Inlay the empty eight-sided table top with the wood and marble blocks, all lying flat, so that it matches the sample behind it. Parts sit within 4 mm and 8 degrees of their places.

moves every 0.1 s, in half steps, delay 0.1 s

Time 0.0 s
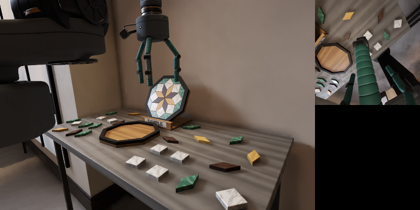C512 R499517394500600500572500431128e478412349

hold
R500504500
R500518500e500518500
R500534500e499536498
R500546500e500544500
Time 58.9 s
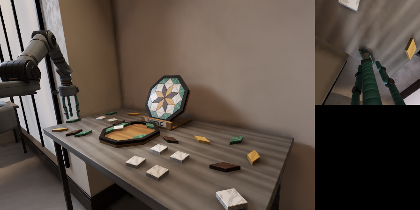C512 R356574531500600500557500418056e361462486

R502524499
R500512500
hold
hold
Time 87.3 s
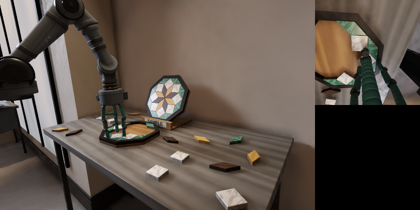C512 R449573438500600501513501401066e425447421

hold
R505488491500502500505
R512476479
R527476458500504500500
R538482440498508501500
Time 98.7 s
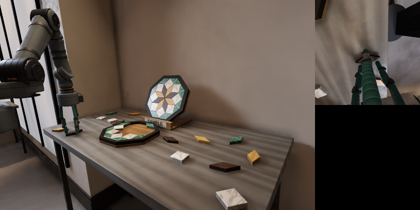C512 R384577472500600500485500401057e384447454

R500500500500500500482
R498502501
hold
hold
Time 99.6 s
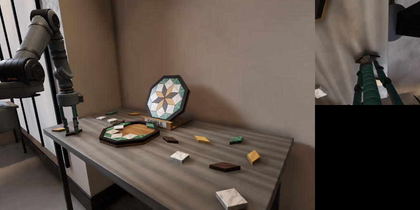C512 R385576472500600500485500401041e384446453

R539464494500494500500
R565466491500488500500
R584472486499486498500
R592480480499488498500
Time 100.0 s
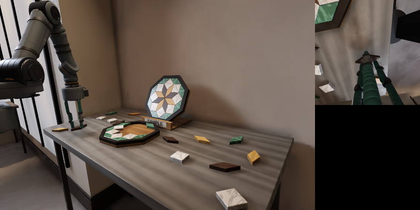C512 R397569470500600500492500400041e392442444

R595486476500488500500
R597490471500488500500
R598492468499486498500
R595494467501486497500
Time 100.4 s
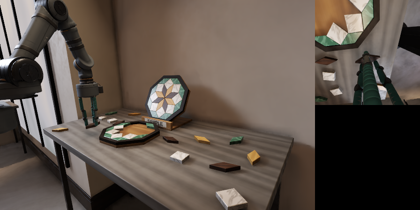C512 R418566464499600500502500400041e405442436

R593496466501488497500
R594498464499488498500
R594500461499486498500
R592500460499486498500
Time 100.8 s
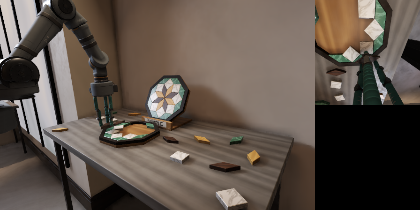C512 R439566456499600500512500401041e416445429

R585502459499488498500
R575506462501488497500
R559508467501486497500
R544510472499488498500
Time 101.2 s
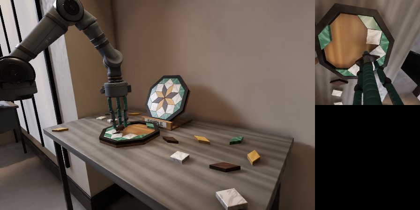C512 R455567448499600500522500402041e425449423

R524510482499492498500
R511510490499494498500
hold
hold
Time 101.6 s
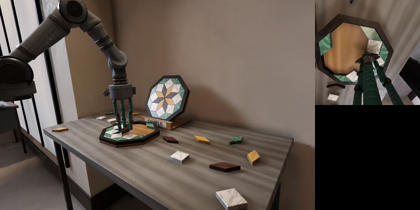C512 R459569445500600500527500404041e427450422

hold
hold
hold
R499504503
R499510503
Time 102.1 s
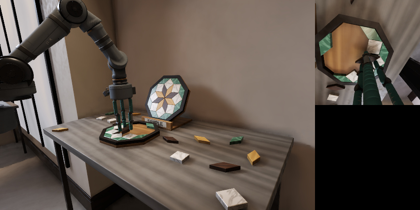C512 R458569445500600500527500404041e427450423

R499512503
R501510502
R500508500
R499508498
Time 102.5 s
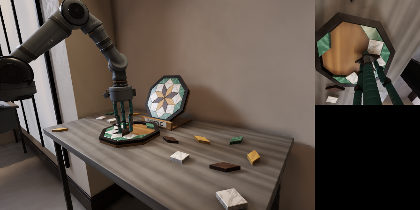C512 R458571446500600500527500404041e428452424

R498508496
R499508498
hold
hold
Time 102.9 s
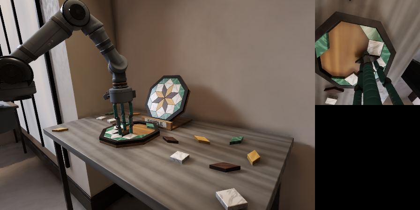C512 R458573445500600500527500404041e429452424

hold
R500500500502500499509
hold
R499500498500500500500
hold
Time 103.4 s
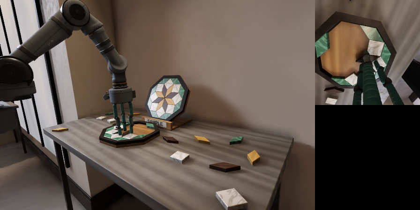C512 R458573445501600501527500404050e429452423

R500500500
hold
hold
R489488505500500500506
R476478510
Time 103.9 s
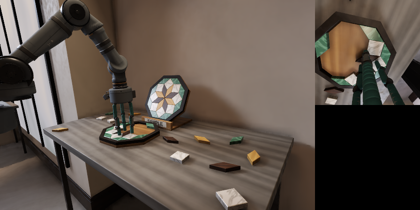C512 R458572445500600500526500404051e428451423

R451476519500502500500
R432480529500504500500
R414486537498506501500
R406490539499506503500
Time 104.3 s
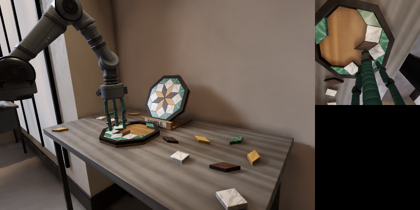C512 R443568451501600500524500403056e419446427

R402494541501504502500
R401496539501504502500e446484526
R401496539499504503500e446490526
R401496539499504503500
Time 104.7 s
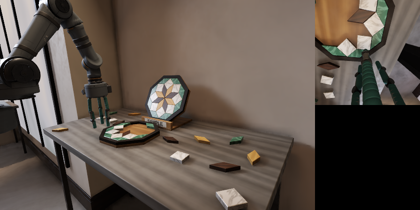C512 R422566460501600500521500402056e406442433

R400498542501504502500
R400500542501506502500
R401500539
R402502541499504503500
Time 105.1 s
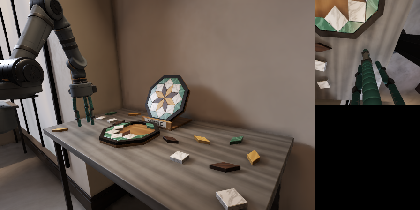C512 R400566468501600500517500401056e393440441

R402502541499506503500
R402502541
R401504539501504502500
R403506538501504502500
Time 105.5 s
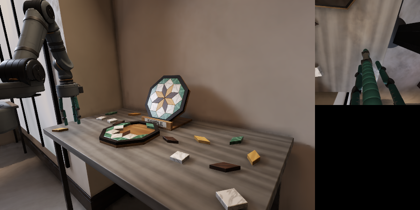C512 R379567477500600500513500401056e380441450

R408508535501504502500
R416508534501504502500
R433510528501504502500
R451514519501504502500
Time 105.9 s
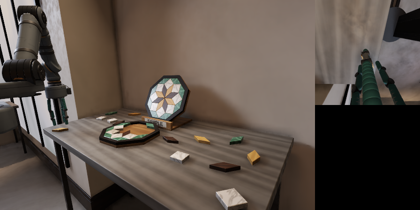C512 R361569484500600500510500400056e368443457

R472514511501504502500
R487512506
R496506502
R498502501
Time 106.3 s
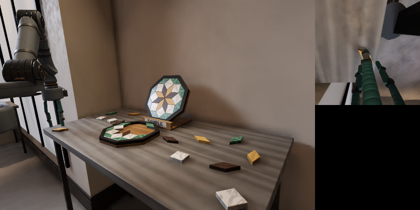C512 R357571486500600500508500400056e365445460

R500500500
hold
hold
R503514501
R504528503
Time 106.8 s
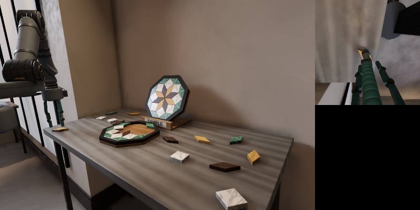C512 R357572486500600500508500400056e365446461

R503528501499502498500e497522512
R502522499
hold
R500504500
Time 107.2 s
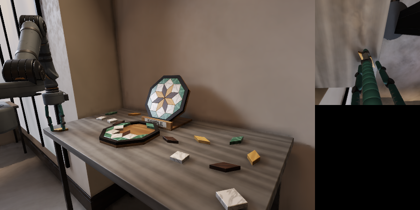C512 R358577486500600499507499400056e364449463

hold
hold
R500500500501500502482
hold
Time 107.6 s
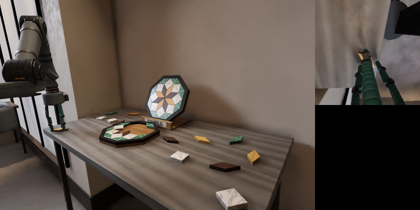C512 R358577486500600500507500400056e364449463

hold
hold
hold
hold
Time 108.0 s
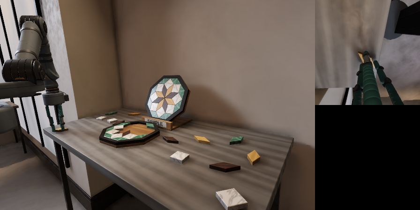C512 R358577486500600500507500400041e365449463

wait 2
R506486499
R517472498500498500500
R541466493499494498500
R565470488499490498500
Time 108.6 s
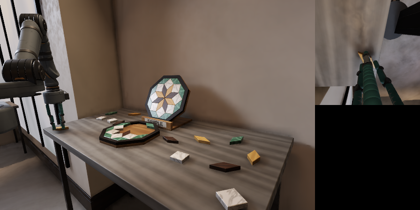C512 R360573486500600500509500400041e368446459

R584476481500488500500
R592482475500488500500
R595486472500490500500
R595488472499490498500
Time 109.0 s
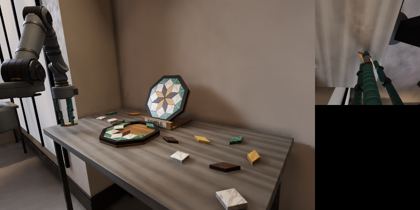C512 R379568481499600500517500402041e382443451

R596492469499488498500
R595494467499488498500
R594496466501490497500
R594496466501490497500
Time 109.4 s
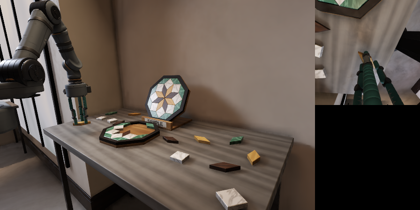C512 R399567475499600500526500403041e394442444

R594496466499488498500
R594498464499488498500
R594500461499488498500
R594500459499488498500
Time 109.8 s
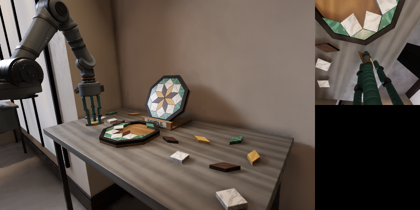C512 R420566467500600500534500406041e406443437

R591500458499490498500
R588502457501490497500
R584504457501488497500
R576504459499488498500
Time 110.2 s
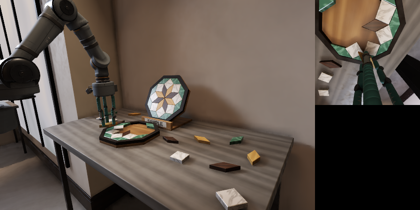C512 R439566458500600500542501409041e417446429

R559508465499490498500
R542510473499490498500
R525510483499492498500
R514508491
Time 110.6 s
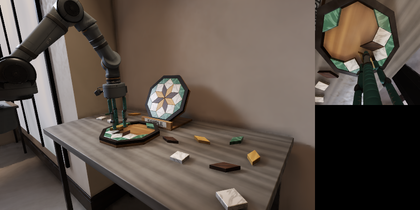C512 R451568451500600500549500413041e423449426

R503504496500498500500
R500502500
hold
hold
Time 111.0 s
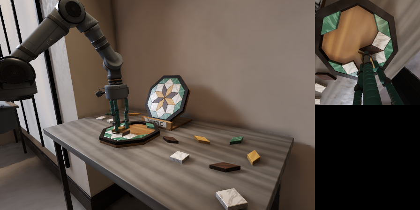C512 R452569450500600500551500414041e424449426

hold
R500504500
R500508500500498500500
R500510500
R500510500
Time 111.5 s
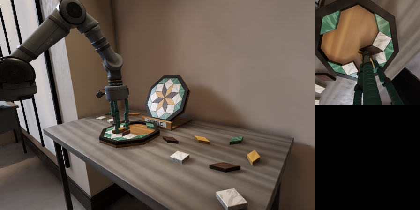C512 R452571450500600500551500414041e425450426

R499510498
R499508498
R500506500
R500506500
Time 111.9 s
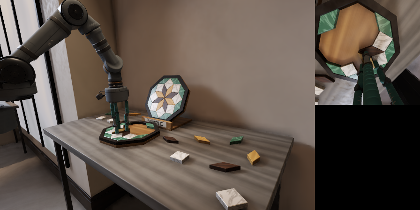C512 R452573450500600500551500414041e425451427

hold
hold
hold
R500500500500500500509
hold
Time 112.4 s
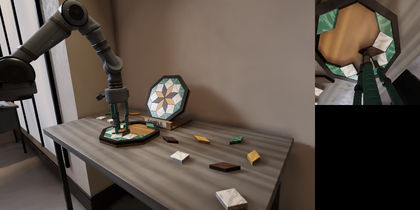C512 R452573450500600500551500414041e426451427

hold
hold
hold
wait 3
R510486497500502500506
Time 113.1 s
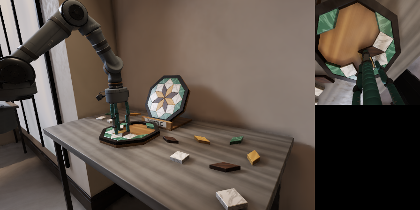C512 R452573450500600500551500414050e426451427

R521474492
R543472484500506500500
R567478474500510500500
R586486467500512500500
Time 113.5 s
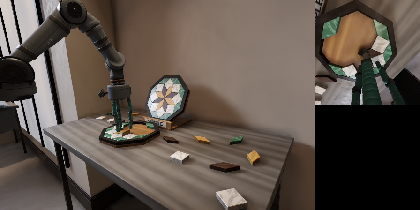C512 R459568447500600500548500412056e428451423

R594492466500512500500
R598494464499512498500
R598496464499512498500
R599500466499512498500
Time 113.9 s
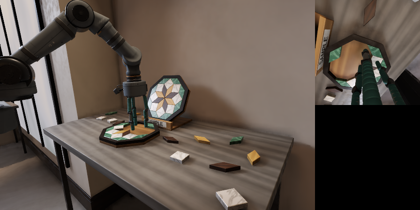C512 R480566440500600500540500408056e439458418

R597504466501512497500
R591508467501510497500
R584510471498510496500
R569514478498512496500
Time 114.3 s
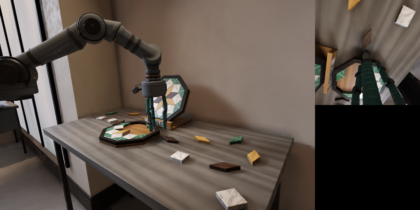C512 R500567432499600500532501405056e449473415

R550516485501512497500
R530516492501508497500
R513512496500504496500
R504506500
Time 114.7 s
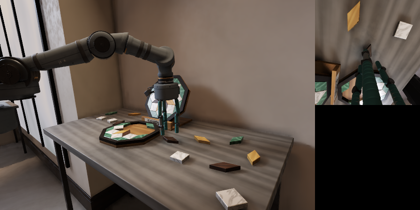C512 R509571429500600500525500403056e453482415

R504502500499502498500
hold
R501500502500500500500
R500498500
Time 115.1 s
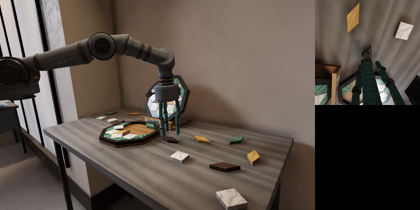C512 R509571429501600500524500403056e453483415

hold
hold
hold
R502514499
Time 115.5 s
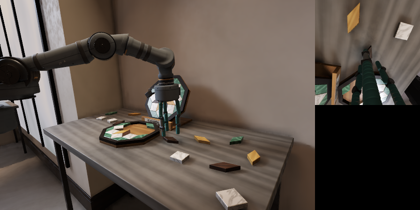C512 R509571429501600500524500403056e453482415

R504528498501498502500
R504530498
R502524499
R500512500
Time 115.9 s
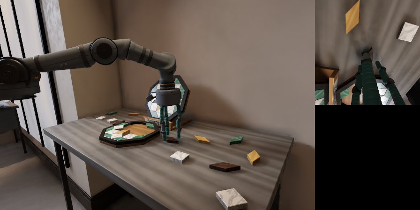C512 R510577429500600500525500403056e455487415

hold
hold
R500502500500500500482
hold
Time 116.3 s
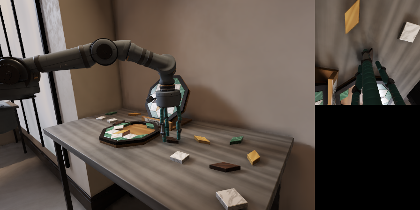C512 R510577429500600500525500403055e455487415

R500502500
hold
hold
hold
